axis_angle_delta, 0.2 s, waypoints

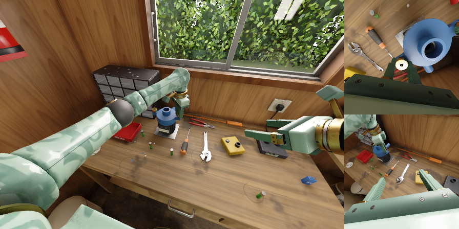R 436 -167 313, 58 52 -63, 67 -74 1, 91. L 601 130 157, 0 0 -100, 73 68 0, 29. Base. Head 17 41. Camera 129 25 577, 72 22 -66, 29 -96 0

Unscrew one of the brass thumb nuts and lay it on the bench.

right position: 0.0 0.0 0.0
left position: 0.0 0.0 0.0; rotation: 0.00 0.02 1.00 31.6; gripper: 2.0
